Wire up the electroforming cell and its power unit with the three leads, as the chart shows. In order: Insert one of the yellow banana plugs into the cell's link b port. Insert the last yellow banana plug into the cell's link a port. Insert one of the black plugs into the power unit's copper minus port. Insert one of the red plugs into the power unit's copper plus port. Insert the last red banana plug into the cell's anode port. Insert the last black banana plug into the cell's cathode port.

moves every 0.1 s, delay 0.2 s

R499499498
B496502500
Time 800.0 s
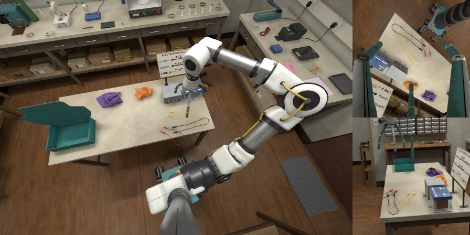C567 R517659345500600500408500462175t500404700i583548700m417548700e595587302

B485508500
B470516500
B458523500
B452526500
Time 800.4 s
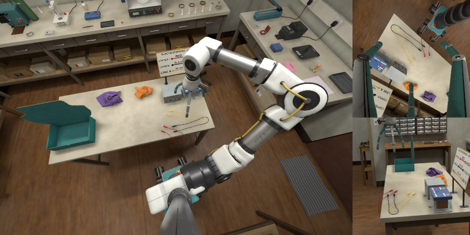C567 R516660343500600499408499462175t500404700i583548700m417548700e593586299

B453525499
B461521499
B473514500
R504501504
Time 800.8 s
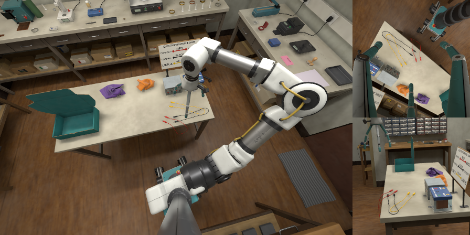C566 R516659345500600500408500462175t500404700i583548700m417548700e595586303

hold
hold
hold
hold
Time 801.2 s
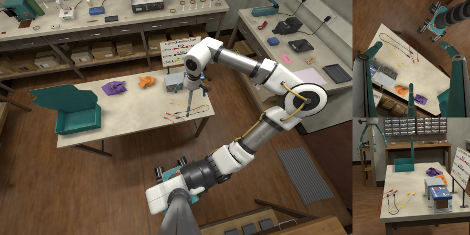C567 R518660346500600500408500462175t500404700i583548700m417548700e597588302

hold
hold
hold
hold
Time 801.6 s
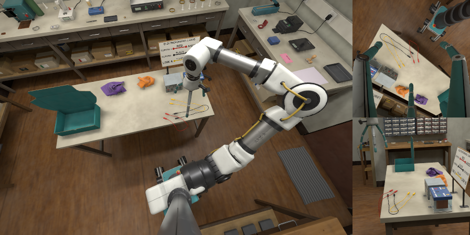C567 R517659345500600500408500462175t500404700i583548700m417548700e595587302

hold
hold
hold
hold
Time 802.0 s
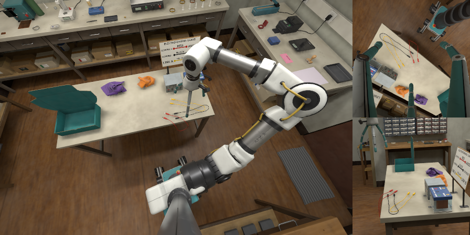C567 R517659345500600500408500462175t500404700i583548700m417548700e595587302

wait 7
R498502501t500505500i495497500m505497500
R497505504t500511500i491495500m509495500
R497506504t500512500i490494500m510494500
Rt500511500i491495500m509495500
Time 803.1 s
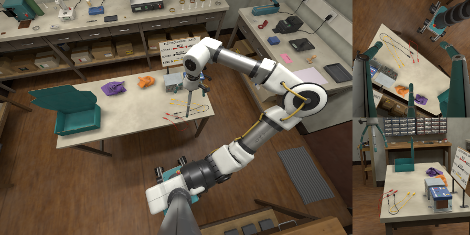C567 R517660345500600500408500462171t500408700i580546700m420546700e595587302

Rt500511500i490495500m510495500
Rt500511500i491495500m509495500
Rt500511500i491494500m509494500
Rt500511500i491494500m509494500
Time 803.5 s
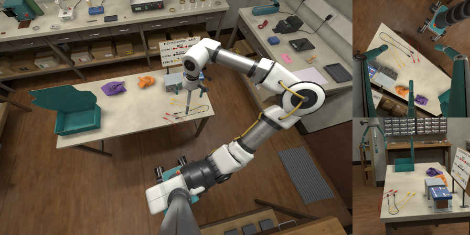C567 R516661346500600500408500462140t500424700i566539700m434538700e594587303

Rt500511500i490494500m510494500
Rt500511500i490495500m510495500
R498498498t500511500i490495500m510495500
R498497497t500511500i490494500m510494500
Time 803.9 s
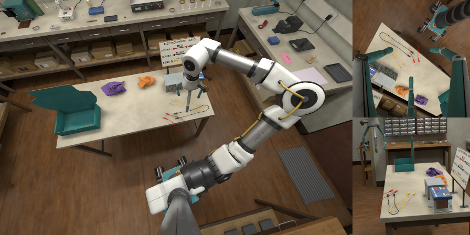C567 R516661346500600500408500462111t500439700i554531700m446531700e594587303

Rt500512500i490494500m510494500
R498498497t500512493i490494497m510494497
Rt500512482i490494486m510494486
Rt500512471i490494477m510494477
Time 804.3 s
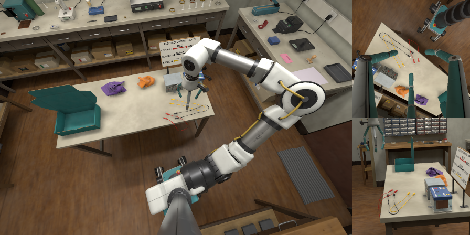C567 R516661346500600500408500462085t500452700i543525700m457525700e594587303

Rt500511477i490494473m510494473
Rt500511487i491495482m509495482
Rt500510497i491495492m509495492
Rt500511499i492496498m508496498
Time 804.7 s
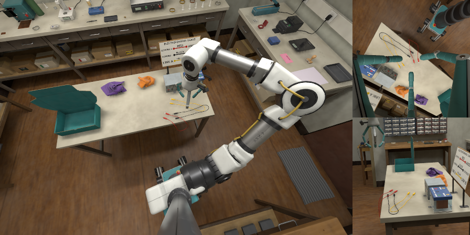C567 R516661346500600500408500462049t500470671i527516676m473515676e594587303

Rt500505500i490495500m510495500
R501498500t500505500i496497500m504497500
R505497502501500501500t500503500i496497500m504497500
R511495505501499502500t500507497i494496496m506496496
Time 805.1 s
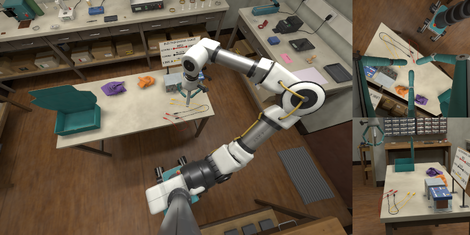C567 R516661346500600500408500462021t500483667i514509668m486509668e594587303

R517493509502499504500t500501500i498499500m502499500
R525492513503499505500e527516491
R531491516504498506500e532520488
R538492519504497507500e537525485
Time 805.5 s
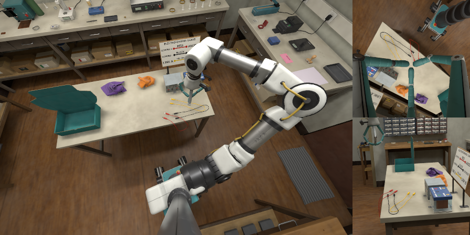C567 R519660348497600501408498461012t500487666i510506666m490506666e599590301

R543493520504496509500e541533485
R548497522505495510500e544541485
R551501523505494511500e545548485
R553508523505493511500e545555486
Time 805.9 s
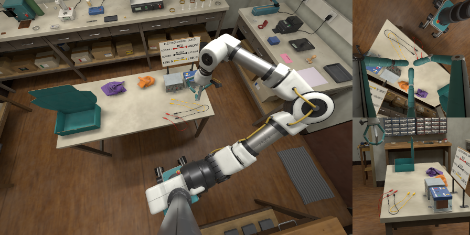C567 R530658355489599505410492458014t500486667i512506667m488506667e611598297

R552515523506492512500e542562489
R549524524506490512500e539569492
R544534526506488512500e533575497
R536544528507486512500e525580504
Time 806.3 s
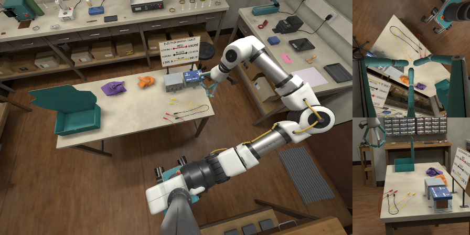C567 R545660363475596509415483451014t500486667i512506667m488506667e623615293

R526555531507485511500e517584510
R512563534508483510500e508586518
R497570536508481508500e497584526
R480573536508478506500e487579532
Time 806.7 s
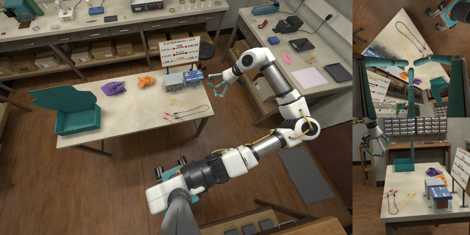C567 R556673372461591511426475438014t500486667i512506667m488506667e630640294

R465573536509476503500e477571539
R450569534510474502500e469560543
R438564532511473500500e463552544
R429557528512471498500e457542547
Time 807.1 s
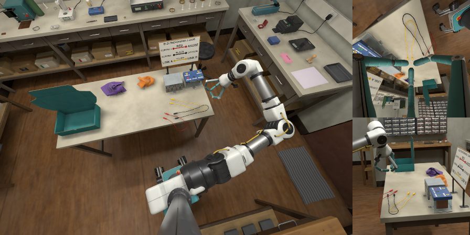C567 R550696383452588508444476421014t500486667i512506667m488506667e624663305

R425550525513471496500e453533547
R423542522514471494500e451523546
R424535519514472493500e451515543
R428528516514473492500e452508539
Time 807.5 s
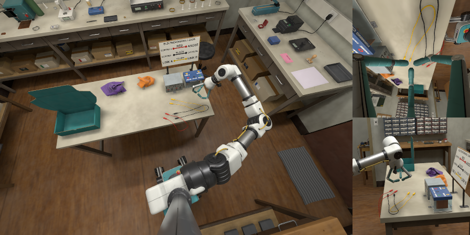C567 R529714391452588503470487405014t500486667i512506667m488506667e610675319

R434522514514475492500e454503535
R441517512514477492500e458497531
R449513510513479492500e463495526
R457509508512482492500e467494522
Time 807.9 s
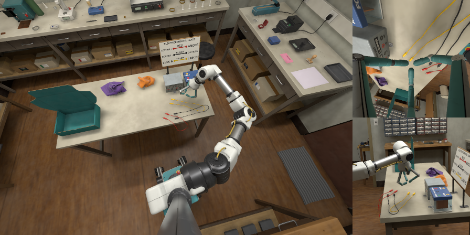C567 R508724397458591503498502400014t500486667i512506667m488506667e596677331

R466506507510485493500e473494517
R474503506508489494500e478495513
R482502503506492496500e485496509
R489500501
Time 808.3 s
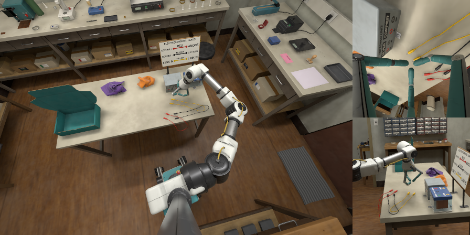C567 R496727400465593506518513403014t500486667i512506667m488506667e587675337

hold
hold
hold
Rt500506505m508495504
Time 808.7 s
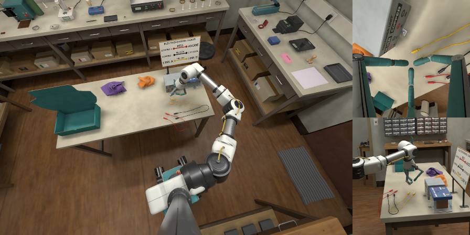C567 R493728401467594508524517404014t500486667i512506667m488506667e585674339

hold
Rt500506505m508495504
Rt500507505m509495503
Rt500507505m509495503
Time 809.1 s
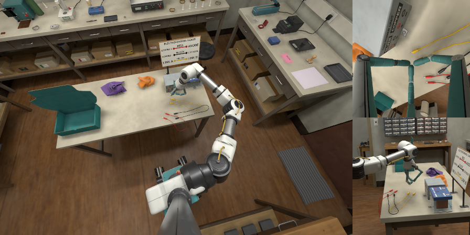C567 R493728401467594508524517404005t500492673i512506667m496502672e585674339

Rt500507504m508495503
Rt500507504m505496504
Rt500507504m502496504
Rt500505504m500497505
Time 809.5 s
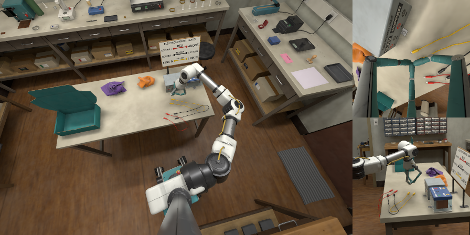C567 R493728401467594508524517404002t500495682i512506667m499503681e585674339

Rt500501505m498498505
Rt500498505m497498505
Rt500495506m496499505
Rt500494506m495501505
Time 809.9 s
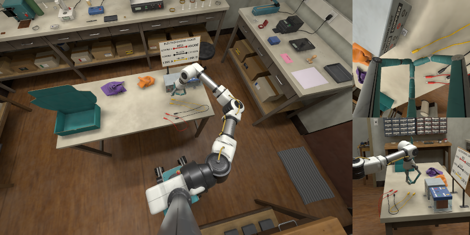C567 R493728401467594508524517404004t500494690i512506667m496504689e585674339

Rt500492505m495502505
Rt500492505m495503505
Rm494503505
Rm495503504
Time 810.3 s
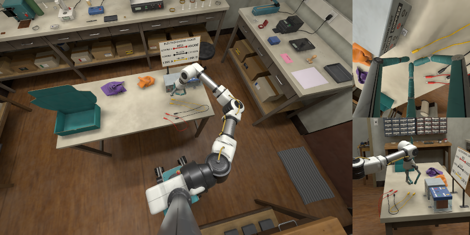C567 R493728401467594508524517404015t500485698i512506667m489506696e585674339

hold
hold
R501509498
R502520498500499500500
R503533498
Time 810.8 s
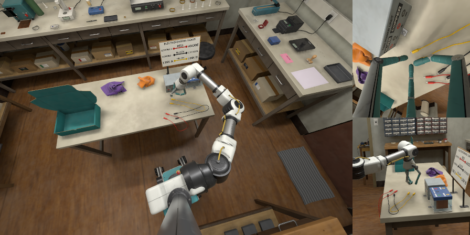C567 R493728401467594508524517404020t500482700i512506667m484509700e585674339

R503539498500498500500
R502539498
R501533498
R500525498
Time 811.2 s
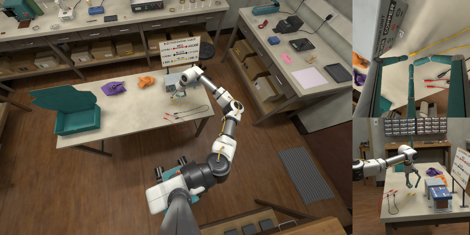C567 R494738401467594508525517405020t500482700i512506667m484509700e585678337

R499517498
hold
hold
hold
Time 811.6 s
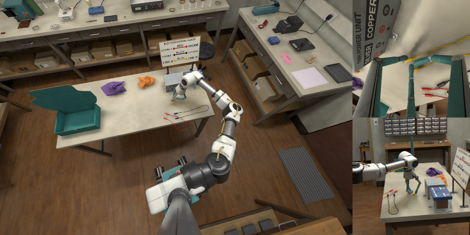C567 R494746401466594507526517405020t500482700i512506667m484509700e585681336

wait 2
R500499499
R500500499
R500501499
hold
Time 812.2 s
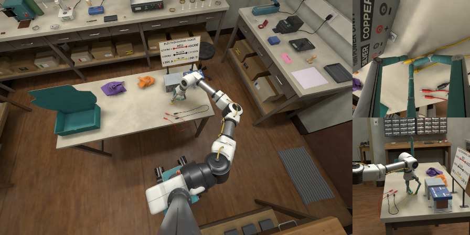C567 R494747401466594508526517405020t500482700i512506667m484509700e585681336

R499502498
R499502498
R499502498
R499502499
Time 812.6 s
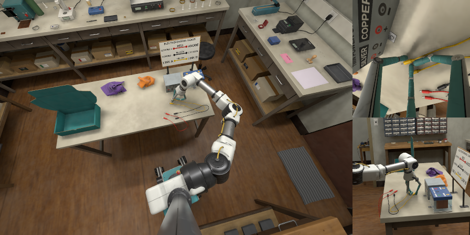C567 R494747401466594507526517405020t500482700i512506667m484509700e585682336

R500502499m501500500
R500503499
R499499499
hold
hold
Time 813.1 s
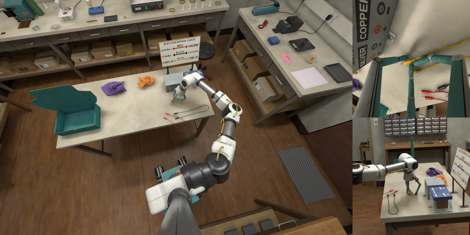C567 R494748401466594508526517405020t500482699i512506667m484509699e585682337

Rt500501500
Rm501499500
hold
R500497499t500499500m501499501
R500495499
R500494499
R500495499501501499500
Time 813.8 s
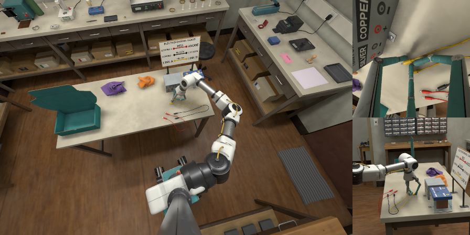C567 R494747401466594507526517405019t500482700i512506667m485508700e585682336

R500497499m499501499
R500500499
R500502499
hold
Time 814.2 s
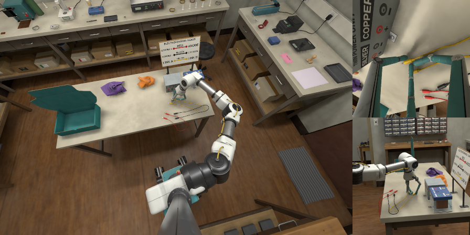C567 R494747401467594508525517405019t500482700i512506667m485508700e585681336

hold
hold
hold
hold
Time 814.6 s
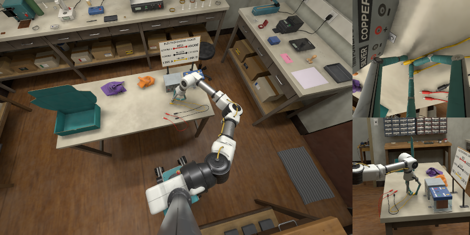C567 R494747401467594508525517405020t500482700i512506667m485509699e585681336

hold
R500498499
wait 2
Rt500509500m508495500
hold
Rt500507500
Rt500506499m506496499
Rt500508498m509494498
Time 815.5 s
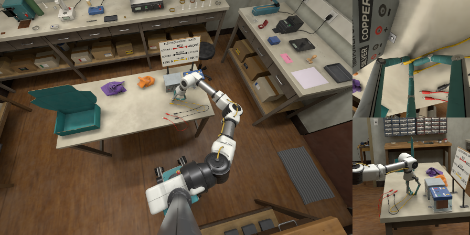C567 R494747401467594508525517405012t500488700i512506667m489507700e585681336

Rt500510498m512492497
Rt500511497m513490495
Rm515488493
Rt500511495m515487493
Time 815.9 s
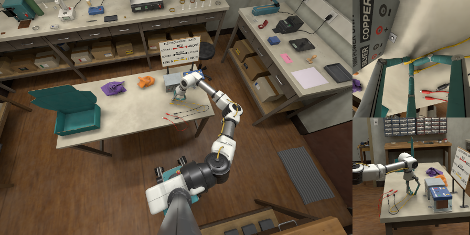C567 R494747401467594509525517405010t500491700i512506667m490507701e585681336

Rm514486493
hold
hold
R502492500
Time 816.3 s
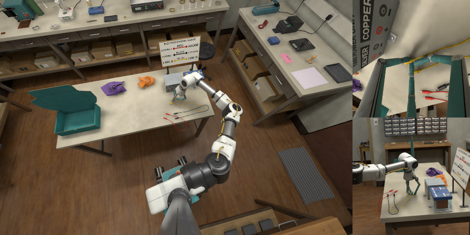C567 R494747401467594508525517405010t500491699i512506667m491507701e585681336

R504483502501499500500
R510471507504496500500
R516463512508491500500
R523461517515484499500
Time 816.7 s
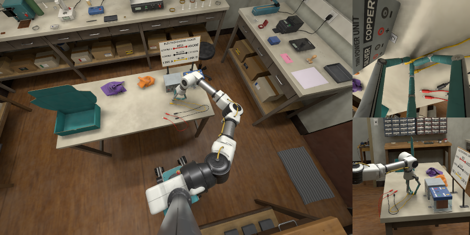C567 R495744402467594509526518405010t500492699i512506667m491508701e586680336

R527463521520478499500
R530466523525474497500
R531468524527472496500
R531471525529471494500
